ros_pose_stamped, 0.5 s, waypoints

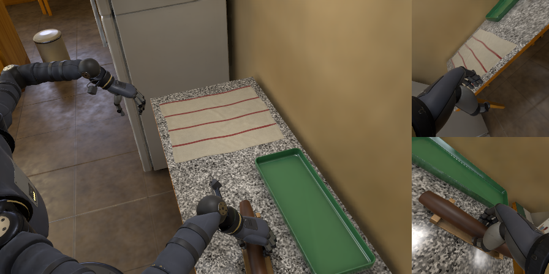R 596 -401 838, 0 0 -100, 91 -41 1, 37, tips 15 20 124, 21 71 125, 3 72 125, -13 71 122, -27 67 109. L 517 279 909, 0 0 -100, -90 44 0, 50, tips 15 -14 124, 21 -79 125, 4 -79 125, -12 -80 122, -28 -82 109. Base. Camera 264 -840 1723, 33 67 -66, 86 -51 -8
right_pose: {position: {x: 0.5955, y: -0.4007, z: 0.8375}, orientation: {x: 0.841, y: 0.541, z: 0.001, w: 0.003}}
right_gripper: {position: 0.0366}
right_thumb: {thumb_x: 0.0149, thumb_y: 0.0200, thumb_z: 0.1241}
right_index: {index_x: 0.0208, index_y: 0.0714, index_z: 0.1254}
right_middle: {middle_x: 0.0035, middle_y: 0.0718, middle_z: 0.1249}
right_ring: {ring_x: -0.0129, ring_y: 0.0712, ring_z: 0.1219}
right_little: {little_x: -0.0274, little_y: 0.0672, little_z: 0.1095}
left_pose: {position: {x: 0.5168, y: 0.2789, z: 0.9090}, orientation: {x: -0.529, y: 0.849, z: -0.001, w: 0.001}}
left_gripper: {position: 0.0499}
left_thumb: {thumb_x: 0.0151, thumb_y: -0.0144, thumb_z: 0.1241}
left_index: {index_x: 0.0210, index_y: -0.0795, index_z: 0.1251}
left_middle: {middle_x: 0.0041, middle_y: -0.0792, middle_z: 0.1252}
left_ring: {ring_x: -0.0124, ring_y: -0.0800, ring_z: 0.1216}
left_little: {little_x: -0.0276, little_y: -0.0817, little_z: 0.1093}
base: {forward: 0.0000, left: 0.0000, turn_left: 0.000}

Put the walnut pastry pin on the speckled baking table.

right_pose: {position: {x: 0.5949, y: -0.3530, z: 0.8899}, orientation: {x: 0.842, y: 0.539, z: -0.001, w: -0.001}}
right_gripper: {position: 0.0216}
right_thumb: {thumb_x: 0.0179, thumb_y: 0.0512, thumb_z: 0.1144}
right_index: {index_x: 0.0202, index_y: 0.0536, index_z: 0.1207}
right_middle: {middle_x: 0.0039, middle_y: 0.0631, middle_z: 0.1222}
right_ring: {ring_x: -0.0126, ring_y: 0.0662, ring_z: 0.1211}
right_little: {little_x: -0.0273, little_y: 0.0670, little_z: 0.1094}
left_pose: {position: {x: 0.5173, y: 0.2784, z: 0.9089}, orientation: {x: -0.529, y: 0.849, z: 0.000, w: 0.000}}
left_gripper: {position: 0.0498}
left_thumb: {thumb_x: 0.0152, thumb_y: -0.0144, thumb_z: 0.1239}
left_index: {index_x: 0.0209, index_y: -0.0795, index_z: 0.1251}
left_middle: {middle_x: 0.0041, middle_y: -0.0790, middle_z: 0.1252}
left_ring: {ring_x: -0.0124, ring_y: -0.0798, ring_z: 0.1216}
left_little: {little_x: -0.0273, little_y: -0.0823, little_z: 0.1092}
